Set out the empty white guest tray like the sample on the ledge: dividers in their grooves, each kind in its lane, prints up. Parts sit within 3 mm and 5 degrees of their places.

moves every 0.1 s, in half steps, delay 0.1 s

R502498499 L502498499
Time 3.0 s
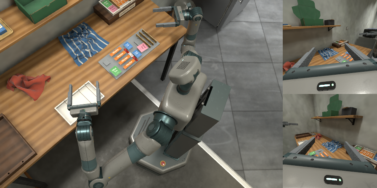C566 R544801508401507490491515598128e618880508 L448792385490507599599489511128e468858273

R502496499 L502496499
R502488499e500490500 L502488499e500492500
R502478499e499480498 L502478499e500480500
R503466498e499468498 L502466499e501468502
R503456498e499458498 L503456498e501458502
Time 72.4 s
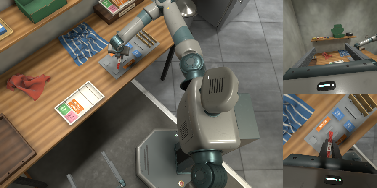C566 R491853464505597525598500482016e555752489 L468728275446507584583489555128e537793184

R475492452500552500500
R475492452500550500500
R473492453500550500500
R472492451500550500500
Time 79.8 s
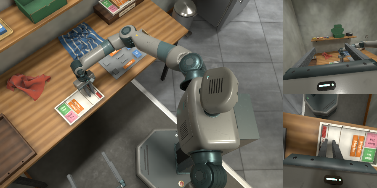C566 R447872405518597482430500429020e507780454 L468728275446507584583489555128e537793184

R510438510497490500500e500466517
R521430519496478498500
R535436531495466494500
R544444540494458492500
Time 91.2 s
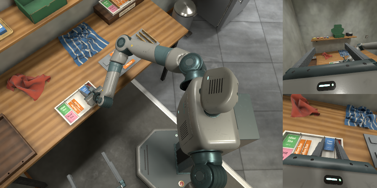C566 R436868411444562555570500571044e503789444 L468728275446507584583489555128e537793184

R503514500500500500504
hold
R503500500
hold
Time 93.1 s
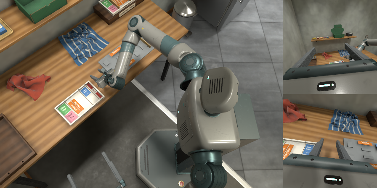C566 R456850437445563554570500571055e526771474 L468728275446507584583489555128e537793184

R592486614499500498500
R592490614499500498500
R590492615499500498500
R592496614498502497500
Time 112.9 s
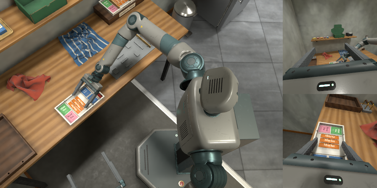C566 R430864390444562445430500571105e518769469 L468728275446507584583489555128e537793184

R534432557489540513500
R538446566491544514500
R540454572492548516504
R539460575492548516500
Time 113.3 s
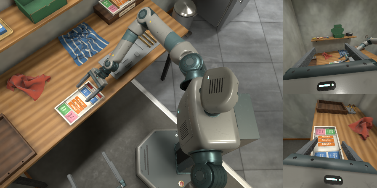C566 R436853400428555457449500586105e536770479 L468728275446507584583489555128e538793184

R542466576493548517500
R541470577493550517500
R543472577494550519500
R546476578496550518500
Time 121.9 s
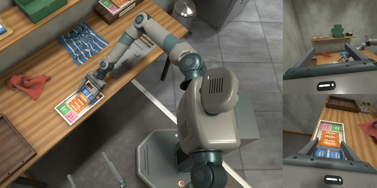C566 R435867394443559442429500570098e527774473 L468728275446507584583489555128e538793184

R501526502
R503514500502500499507
hold
hold
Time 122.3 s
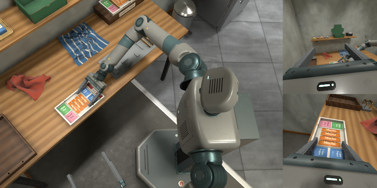C566 R435871395444559442429500570105e528778472 L468728275446507584583489555128e538793184

hold
hold
hold
R503478500
R505456504500502500500
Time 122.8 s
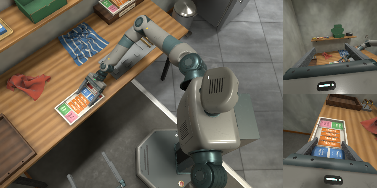C566 R435871394444559442429500570105e527777472 L468728275446507584583489555128e538793184

R516432518500508500500
R533420535500514500500
R559422561500524500500
R578430581502534499460
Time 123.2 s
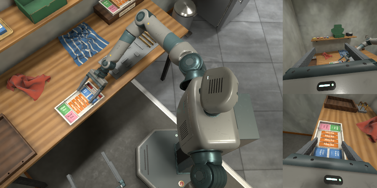C566 R439860399440559446433500575105e532767478 L468728275446507584583489555128e538793184

R593444598502540499460
R600454605500542497460
R604464610500544497460
R604470610500544497460
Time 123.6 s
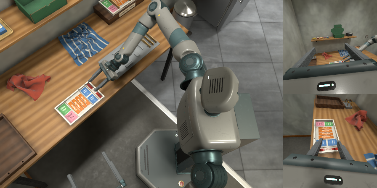C566 R452853413431561459449500586048e545761485 L468728275446507584583489555128e538793184

R605476612500546497485
R606478613502546499500
R607482615502546499500
R607484615502546499500
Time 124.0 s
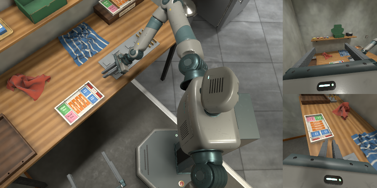C566 R470849433424562480475500597018e567751492 L468728275446507584583489555128e537793184

R607488615500548497500
R610490615500548497500
R610494615500548497500
R611496617500548497500e560450501
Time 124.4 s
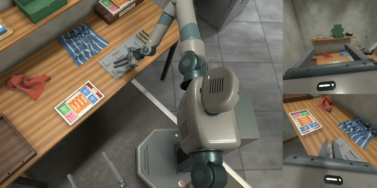C566 R487848452422563501501500600018e578742493 L468728275446507584583489555128e537793184

R611498617500548497500e558456498
R611500617500548497500
R613504616500548497500
R614506617499548496500
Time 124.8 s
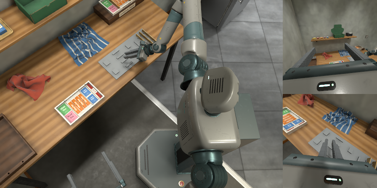C566 R504848470426564520527500596018e587735492 L468728275446507584583489555128e537794184

R614510617499548496500
R613512619499548496500
R612518614500548497500
R609522614500546497500e522492496
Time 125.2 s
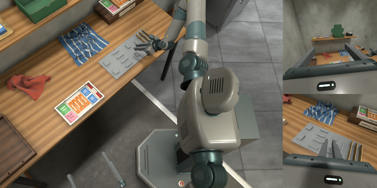C566 R520850487434566536548500588018e591730492 L468728275446507584583489555128e537794184

R600528601499542498500
R586534588499536498500
R567538565499528498500
R544536544500520497500
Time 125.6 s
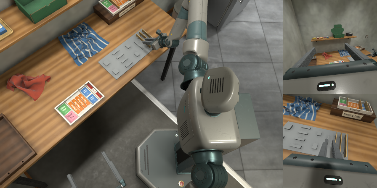C566 R535854503444567549566501575018e593730491 L468728275446507584583489555128e537794184

R524526522
R513514511
R507504503
hold
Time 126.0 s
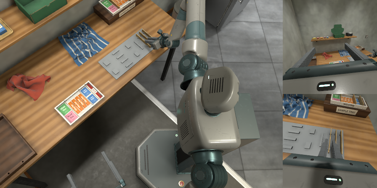C566 R539859507448567552571500571018e591733492 L468728275446508584583489555128e537794184

hold
hold
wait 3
R489506513
R475514528500500503500
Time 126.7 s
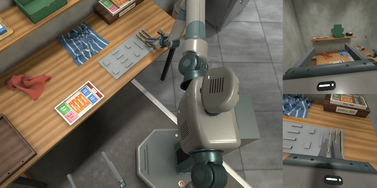C566 R539859507448567553571500571018e591733492 L468728275446508584583489555128e537794184

R466522535
R466526535
R474526526
R483528517
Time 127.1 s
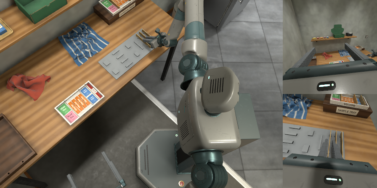C566 R534862512447567552571501571018e588735492 L468728275446508584583489555128e537794184

R489526513
R493526510
R495518506
hold
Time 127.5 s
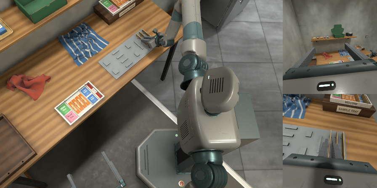C566 R532867514447567552571501571018e584739493 L468728275446507584583489555128e537793184

hold
hold
R503498498500500500482
hold
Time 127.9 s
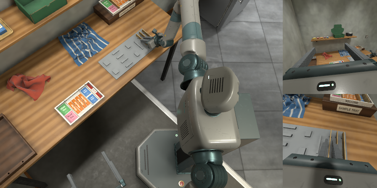C566 R531868515447567552571501571018e583741493 L468728275446508584583489555128e537793184

hold
hold
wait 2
R502478499
R499458496
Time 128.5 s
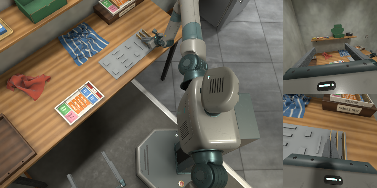C566 R531868515447567552571501571003e583740493 L468728275446508584583489555128e537794184

R488436484501500502500
R475428466502500503500
R451430439504498505500
R432438416506498505500
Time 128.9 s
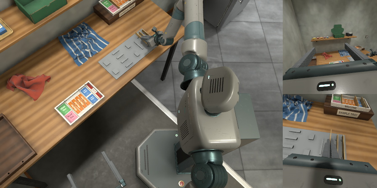C566 R528858511447566553571501570003e589734492 L468728275446507584583489555128e537794184

R417448402506498505500
R410458392506500505500
R408468389506500505500
R408474386506500505500
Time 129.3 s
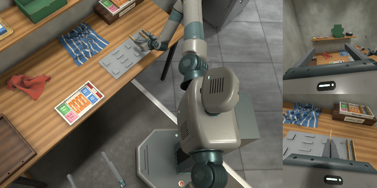C566 R514851495445563555571500571003e584738493 L468728275446508584583489555128e537794184

R410478385505500506500
R408480386505500506500
R407482385
R407486385505500504500
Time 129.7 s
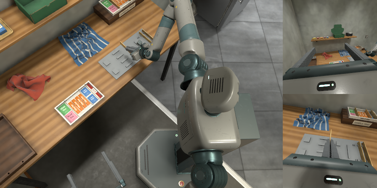C566 R499848477443560556571501571003e570750492 L468728275446508584583489555128e537793184

R407488385e377582470
R407490385e371576462
R405490386501498502500e373570454
R405492386e371566445
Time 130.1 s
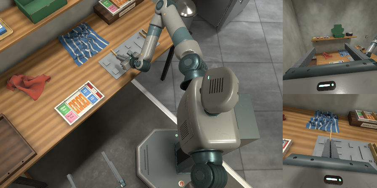C566 R484847459443559557571500571003e551763487 L468728275446508584583489555128e537793184

R405494386
R407496385
R407500385499500498500
R405500386
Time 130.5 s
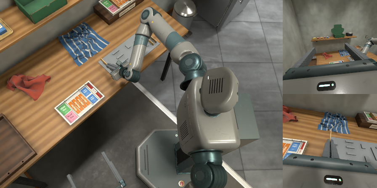C566 R471846443442558557570500571003e536770479 L468728275445508584583489555128e537793184

R407502387496500498500
R407504387495500496500
R407506387495498496500e399526405
R407508385494498495500
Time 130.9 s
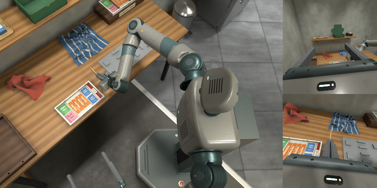C566 R454847423444561556571500571003e515779462 L468728275446508584583489555128e537793184

R407510385494498495500
R405512386493500493500
R407516387493500493500
R407518387491500494500
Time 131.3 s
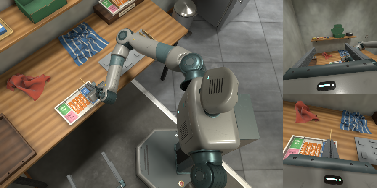C566 R438849405446564554571499571003e501782446 L468728275446507584583489555128e537793184

R408524389491498494500
R413530393491498494500
R422538406493498493500
R434542419494498495500
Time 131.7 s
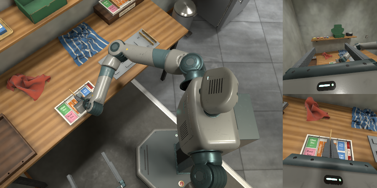C566 R424854388449569552571500571003e492785429 L468728275446507584583489555128e537793184

R453542442495500496500
R470542462
R484530482
hold
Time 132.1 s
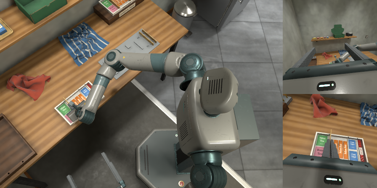C566 R417861380450571550571500571003e489789419 L468728274446507584583489555128e538793184

hold
hold
hold
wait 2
R504498505
